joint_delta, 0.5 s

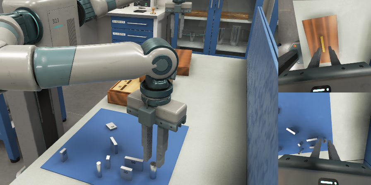R joints 95 54 -92 82 -87 92 -46, 663 -437 64, 0 0 -100, 96 -28 0, 26. L joints 112 65 -97 109 -77 99 -39, 531 402 164, 0 0 -100, 99 11 0, 32. Torso joints 637. Base. Camera 788 -891 484, -30 84 -45, 94 34 0

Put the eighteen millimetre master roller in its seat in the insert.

R476502497504489475501500 B500500500
